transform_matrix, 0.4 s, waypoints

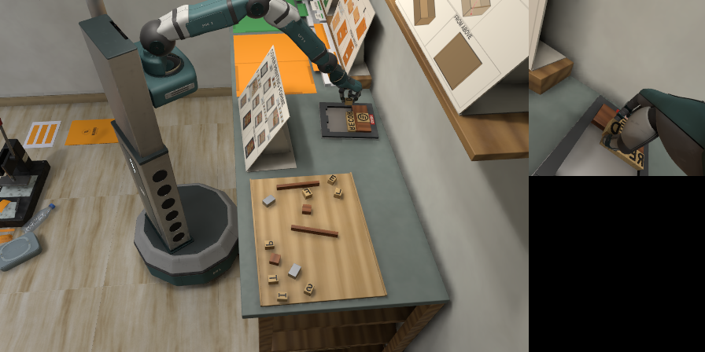R 684 -324 87, 8 10 -99, 78 -63 0, 14, tips 15 28 124, 16 68 125, 7 45 64. Base. Camera -356 -1174 1172, 37 51 -77, 81 -58 0
matrix: 0.623 0.778 0.085 0.684 0.771 -0.629 0.098 -0.324 0.130 0.004 -0.992 0.087; gripper: 0.014; thumb: 0.015 0.028 0.124; index: 0.016 0.068 0.125; middle: 0.007 0.045 0.064
base: 0.000 0.000 0.000

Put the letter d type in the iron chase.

matrix: 0.611 0.787 0.082 0.681 0.781 -0.616 0.100 -0.313 0.129 0.003 -0.992 0.059; gripper: 0.000; thumb: 0.016 0.036 0.122; index: 0.017 0.060 0.123
